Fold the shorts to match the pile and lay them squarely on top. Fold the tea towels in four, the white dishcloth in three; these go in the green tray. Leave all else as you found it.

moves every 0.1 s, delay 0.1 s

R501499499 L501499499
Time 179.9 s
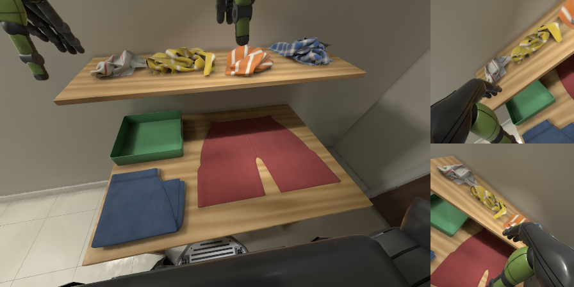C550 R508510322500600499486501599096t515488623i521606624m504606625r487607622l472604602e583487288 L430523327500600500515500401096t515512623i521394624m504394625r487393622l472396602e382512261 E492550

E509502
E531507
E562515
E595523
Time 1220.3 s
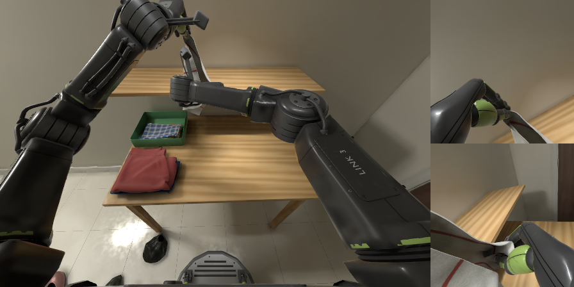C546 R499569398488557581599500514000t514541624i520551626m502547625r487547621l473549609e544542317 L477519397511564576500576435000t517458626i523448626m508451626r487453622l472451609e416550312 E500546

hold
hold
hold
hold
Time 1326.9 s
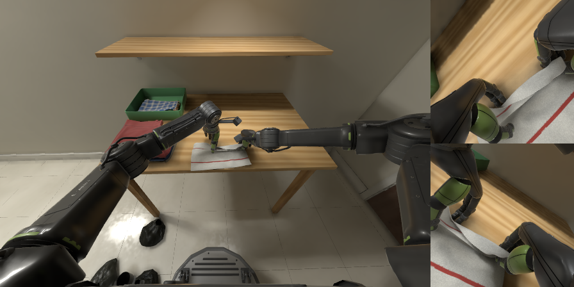C546 R533626371483598511490488599000t514542624i520552626m502547625r487547621l473549609e601547304 L498625372491595469490468406042t515482624i521425625m504425625r485372613l467384594e440576315 E500546

L491499500
L491499500
L490499499499500501500
L490499499
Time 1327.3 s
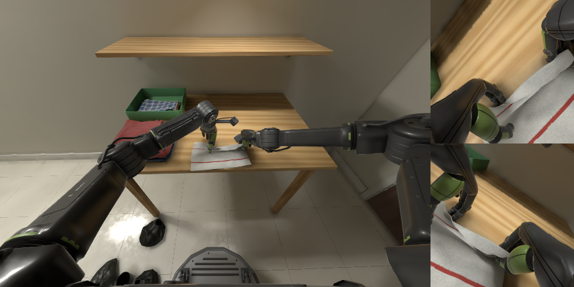C546 R533626371483598511490488599000t514542624i520552626m502547625r487547621l473549609e601547304 L494625372490594468490467406042t515482624i521425625m504425625r485372613l467385595e437576314 E500546

L490498500
L490499500
L491499500
L492499499
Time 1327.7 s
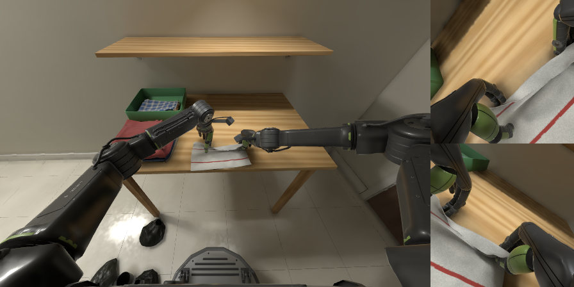C546 R533626371483598511490488599000t514542624i520552626m502547625r487547621l473549609e601547304 L490625372489594467490466406042t515482624i521425625m504425625r485372613l467385595e435576314 E500546

L492499499
L492499500
L492499500
L493499499
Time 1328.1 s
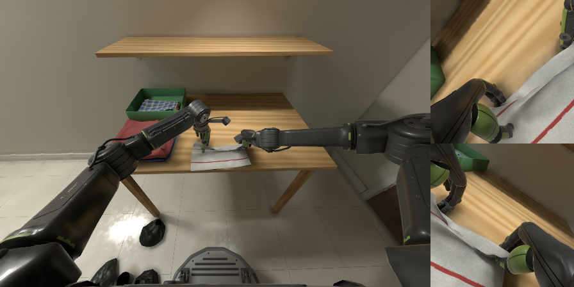C546 R533626371483598511490488599000t514542624i520552626m502547625r487547621l473549609e601547304 L487625372490594467490466406042t515482624i521425625m504425625r485372613l467385595e433576314 E500546

L495499499
hold
hold
hold
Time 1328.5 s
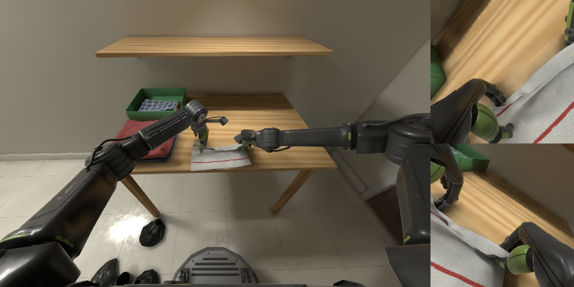C546 R533626371483598511490488599000t514542624i520552626m502547625r487547621l473549609e601547304 L485625372490594467490466406042t515482624i521425625m504425625r485372613l467385595e431577313 E500546

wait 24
L497499499
L494499500501499500500
L492499500502499500500
L492499500502499500500
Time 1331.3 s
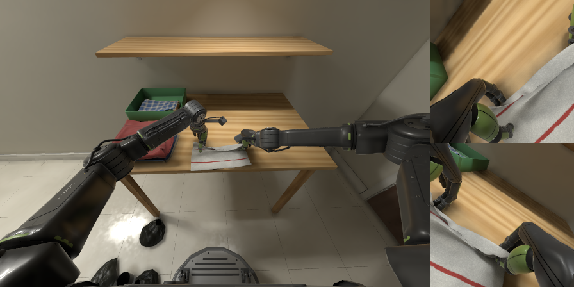C546 R533626371483598511490488599000t514542624i520552626m502547625r487547621l473549609e601547304 L483625373490594469491468406042t515482624i521425625m504425625r485372613l467385595e429577313 E500546

L491499499502499500500
L490499499502499499500
L491499499503498499500
L491499499503497499500
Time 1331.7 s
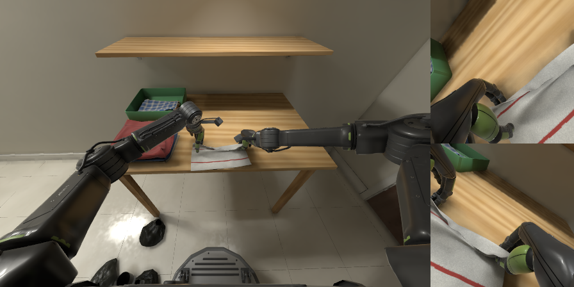C546 R533626371483598511490488599000t514542624i520552626m502547625r487547621l473549609e601547304 L480625373491596472493471405042t515482624i521425625m504425625r485372613l467385595e425578311 E500546

L492499499503498499500e491499498
L493499500502499499500
L497499499501499499500
hold
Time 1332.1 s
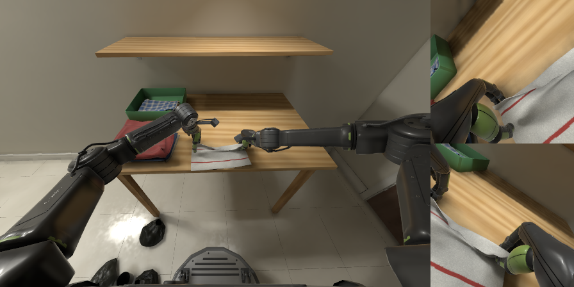C546 R533626371483598511490488599000t514542624i520552626m502547625r487547621l473549609e601547304 L477625373493596475495474404042t515482624i521425625m504425625r485372613l467385595e422578310 E500546

L499499499
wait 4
L500499501501500500500t500501500i500503500m500504500r502516507l503505504
L500500502t500499500i500505500m500505500r502526509l505514509
L500500502501499500500m500505500
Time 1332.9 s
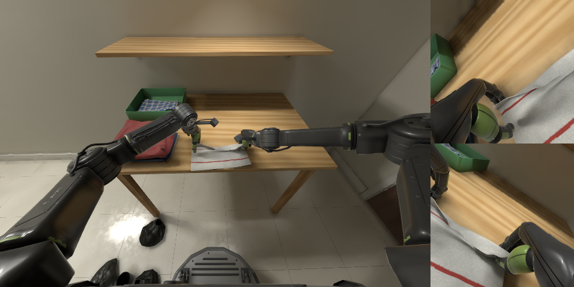C546 R533626371483598511490488599000t514542624i520552626m502547625r487547621l473549609e601547304 L477625374493597475495475403041t515482624i521426625m504427625r486381617l468388597e422578310 E500546

L500500503502499500500i500505500m500505500l503508505
L500500503i500505500m500505500r501506500
L499500503501499499500i500505500m500505500r500505500l501501501
L499500503502499499500t500504500i500505500m500505500r500505500l500502501
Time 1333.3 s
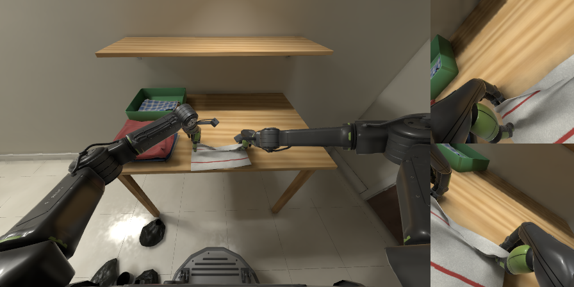C546 R533626371483598511490488599000t514542624i520552626m502547625r487547621l473549609e601547304 L477626375494597477496476403033t515481624i521432625m504433625r487400621l472398604e422578310 E500546

L499500502i500505500m500505500r500506500l500503502
L500500502501500500500i500505500m500505500r500505500
L500500503501499499500i500505500m500505500r500505500l500503501
L500500503502499499500i500505500m500505500r500505500l500505502
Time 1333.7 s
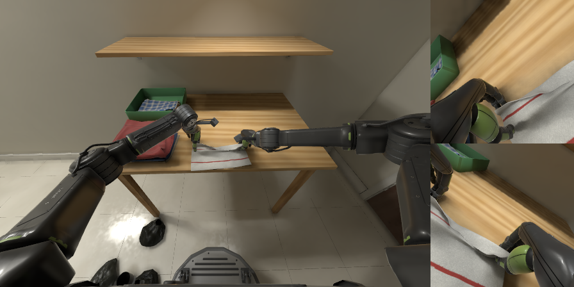C546 R533626371483598511490488599000t514542624i520552626m502547625r487547621l473549609e601547304 L477626377495598479496478402031t515485624i521439625m504439625r487407621l472403606e423578310 E500546

L500500502i500505500m500505500r500505500l500505502
L499500502501499500500i500505500m500505500r500505500l500506502
L499499502501499500500i500505500m500506500r500505500l500505501
L500499501i500506500m500506500r500505500
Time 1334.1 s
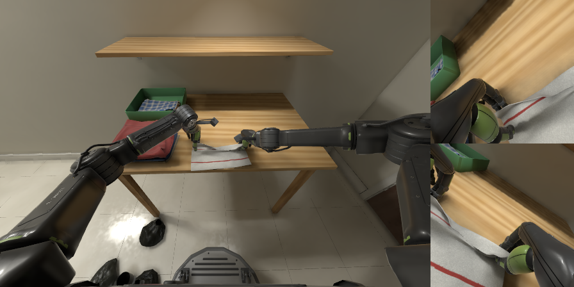C546 R533626371483598511490488599000t514542624i520552626m502547625r487547621l473549609e601547304 L477626378496598480498480402025t515485624i521444626m504446626r487413621l473413610e423579310 E500546

L500499500501500500500i500506500m500506500r500505500l499500499
Li500506499m500505500r500505500l499498499
Lt500494500i500503499m500502499r500512500l499505498
Lt500484498i499506497m501503498r500523500l499517498
